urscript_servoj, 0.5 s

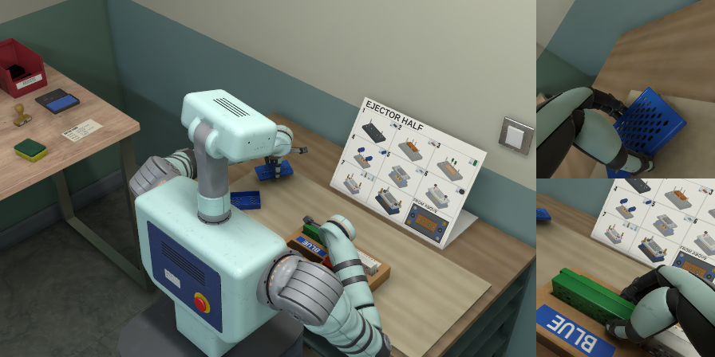R joints 28 16 -42 113 39 -91 92, 425 27 72, 0 45 -89, 100 3 1, 21, tips 13 21 104, 18 55 106, 3 55 105. L joints 45 43 -36 73 55 -107 120, 575 390 41, 0 0 -100, -48 -88 0, 62, tips 13 -4 105, 18 -78 106, 4 -78 105. Torso joints 332. Base. Camera -638 -813 1353, 55 56 -62, 70 -71 -2
servoj([0.4887, 0.2814, -0.7256, 1.9788, 0.6816, -1.5879, 1.6110]) # right
rq_move(188) # right
set_thumb([0.013, 0.021, 0.104]) # right
set_index([0.018, 0.055, 0.106]) # right
set_middle([0.003, 0.055, 0.105]) # right
servoj([0.7812, 0.7572, -0.6281, 1.2709, 0.9555, -1.8711, 2.0952]) # left
rq_move(60) # left
set_thumb([0.013, -0.004, 0.105]) # left
set_index([0.018, -0.078, 0.106]) # left
set_middle([0.004, -0.078, 0.105]) # left
set_torso([0.332])
set_base([0.000, 0.000, 0.0000])

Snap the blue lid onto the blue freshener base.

servoj([0.4914, 0.2802, -0.7220, 1.9833, 0.6875, -1.5975, 1.6131]) # right
rq_move(130) # right
set_thumb([0.013, 0.013, 0.104]) # right
set_index([0.018, 0.066, 0.106]) # right
set_middle([0.003, 0.066, 0.105]) # right
servoj([0.5772, 0.9330, -0.5199, 1.7819, 1.1714, -2.1435, 2.2538]) # left
rq_move(106) # left
set_thumb([0.014, -0.024, 0.104]) # left
set_index([0.017, -0.066, 0.106]) # left
set_middle([0.003, -0.071, 0.105]) # left
set_base([0.000, 0.000, -0.0001])
